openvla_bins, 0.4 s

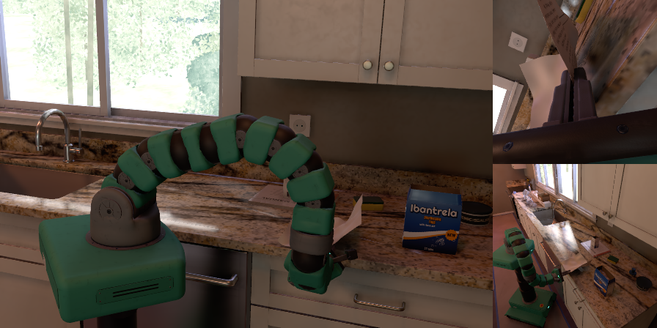R 234 223 1485, 33 -23 91, 58 81 -1, 2. Camera 619, 3 -97 -26

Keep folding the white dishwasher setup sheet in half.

127 125 133 116 136 96 0
